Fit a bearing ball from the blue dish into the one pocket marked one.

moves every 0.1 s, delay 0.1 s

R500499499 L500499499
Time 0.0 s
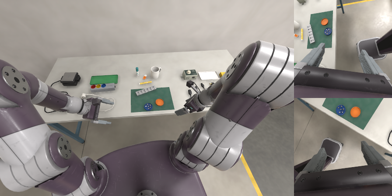C555 R551645335469592525570504572094e549535287 L455643326561577520493531405094e434539283

R497501502
R492503507
R482508516501501500500
R472513526501503500500
R465517531502503500500
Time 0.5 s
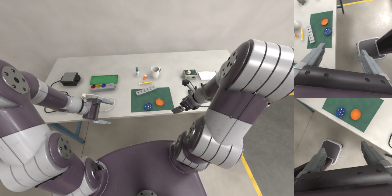C555 R546648340470592526571504571094e549536291 L455643326561577520493531405094e434539283

R464518533502503501500
R464519532502503501500
R465520532502503501493
R465521531503503501500
R465522531503503501495
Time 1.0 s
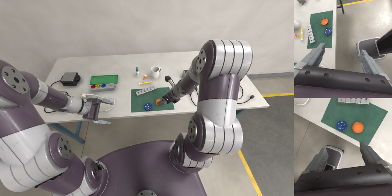C555 R528659358471591529574502567087e544544307 L455643326561577520493530405094e434539283

R466523531503502501500
R467523531502502501495
R467525531502503501500
R467526530503503501497
R470525527503503501500
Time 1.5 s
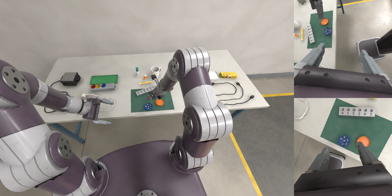C555 R510673375472590532577501563073e533558321 L455643326561577520493530405094e434539283

R473522524
R480516519502502501500
R487511513
R494505506
R498500502
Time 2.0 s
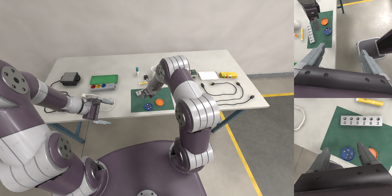C555 R499683385473589535579500561073e525571329 L455643326561577520493530405094e434539282

R500499500
hold
hold
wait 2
R501498499
hold
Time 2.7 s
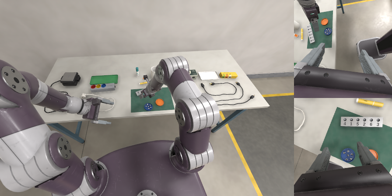C555 R499683385472589536579500561073e524572330 L455643326561577520493530405094e434539283

hold
R501500498500501500494
R502506497498503499500
R504514497496505498492
R507525496494509497500
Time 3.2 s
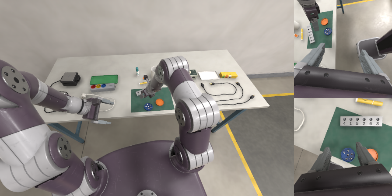C555 R499684385473590535581501559067e524572330 L455643326561577520493530405094e434539283

R509533495492512496492
R509536495492514495500
R508533497493513495497
R506525498495510496500
R504515498497506497500
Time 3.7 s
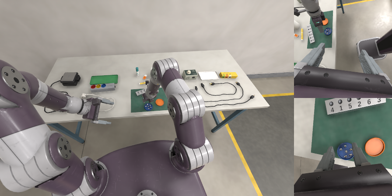C555 R503700383487595527591501541048e519582340 L455643326561577520493530405094e434539283

R502507498499503498500
hold
R501499499500500500500
hold
hold
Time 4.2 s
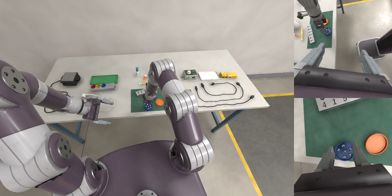C555 R504705383491596525593500536048e517585343 L455643326561577520493531405094e434539283

R499506501500500500468
R499512502
R499515502
R499514503
R499513502
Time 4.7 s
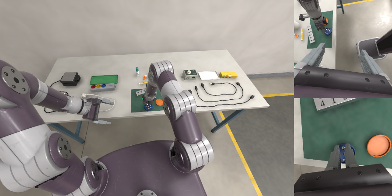C555 R504709384491597524593500536016e517589345 L455643326561577520493530405094e434539283

R499510502
R499506502
R500504500
R500502500
hold
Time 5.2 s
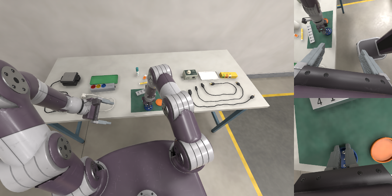C555 R503714385491597524593500536016e516595346 L455643326561577520493530405094e434539282

hold
R501500500500500500492
hold
hold
hold
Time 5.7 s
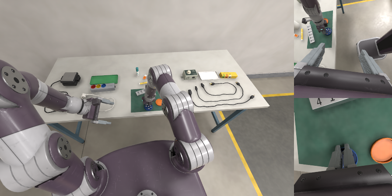C555 R503715386491597524593500536011e516595346 L455643326561577520493530405094e434539283

hold
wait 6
R500500498
hold
hold
R501495499e501498499
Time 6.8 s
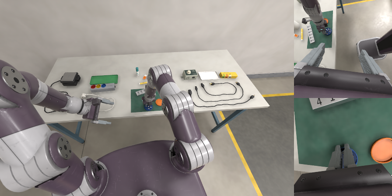C555 R503715385491597524593500536011e516595346 L455643326561577520493530405094e434539283

R500490501e501493499 Le500500500
R497484508500498500500e500488504 Le500500499
R495481512499496500500
R492482519499495500500
R486484533499493499500e500507500 Le501503498
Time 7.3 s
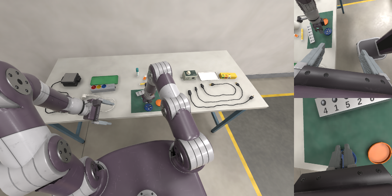C555 R502711389489596525592500539011e516593347 L455646326561576520493530405094e434542283

R482490543498491498500
R483493549499490496500
R487494543501492498500
R489504525501494501500
R494503514501496501500
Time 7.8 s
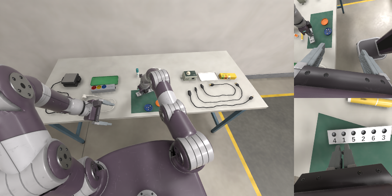C555 R493709410487597521585500552011e516604348 L455646326561577520493530405094e434543282

hold
hold
hold
hold
R496501508 Le502505496
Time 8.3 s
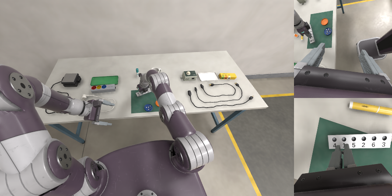C555 R492710412486597522584500555011e516609349 L455646326561577520493530405094e434543282

R492504516
R492509517
R494510514e500546497 Le499500503
R497512506
R499508502
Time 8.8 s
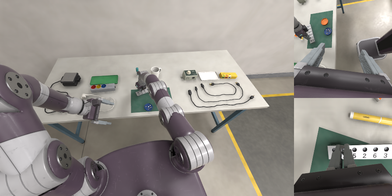C555 R489711419486597521584500554011e516623348 L455644326561577520493530405094e435541281

R500505499
R501502498
R501501498
hold
hold
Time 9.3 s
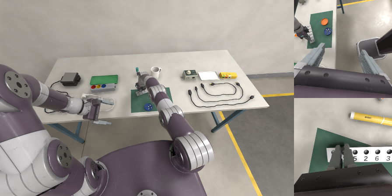C555 R489713420486597522584500554011e516629347 L455644326561577520493530405094e435541281

hold
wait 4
R500499498500500500509
hold
hold
hold
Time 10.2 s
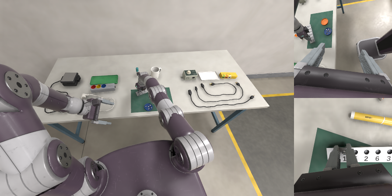C555 R489714420486597522584500554020e516630347 L455644326561577520493530405094e435541281

R501496498
R501492498
R502485497500500500515
R503476495
R505468492500500500530
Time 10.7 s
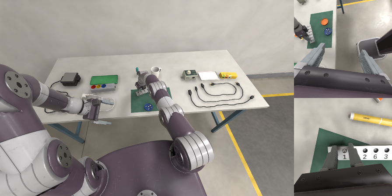C555 R489710419486597522584500554035e516623348 L455644326561577520493530405094e435541281

R508463488
R510463484500500500525
R511463482
R511469483499500500508
R508478487
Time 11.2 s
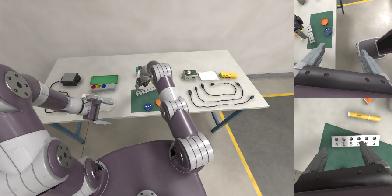C555 R493691413485596523584500554094e517595348 L455644326561577520493530405094e435541281

R505489492
R502496497499500499500
hold
hold
R501499498
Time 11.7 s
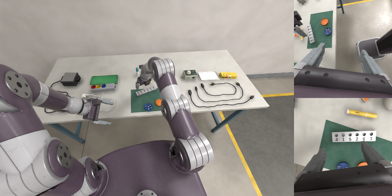C555 R495687410486597522584500554094e518587346 L455644326561577520493530405094e435541281

hold
hold
hold
hold
hold
